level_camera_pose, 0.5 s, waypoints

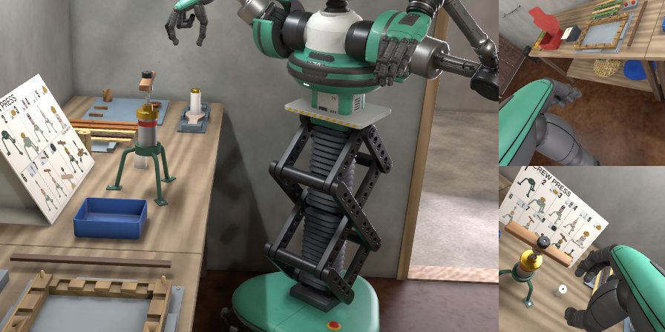R -148 275 1648, -1 100 -2, -100 -1 0, 45, tips 15 17 124, 24 77 126, 6 77 125, -10 40 66, -21 39 59. L 323 274 1327, 0 100 0, 65 0 76, 96, tips 15 12 123, 21 -106 124, 4 -106 125, -13 -107 122, -28 -104 102. Base. Camera 1472, 2 35 94, 100 -5 0
R463569662499600498400499500045t500500500i500500500m500500500r500500500l500500500 L581568582500600500565500576096t500500500i500500500m500500500r500500500l500500500 B500500500

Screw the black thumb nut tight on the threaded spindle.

R467568666500600499400500493045 L581569582500600500565500576096
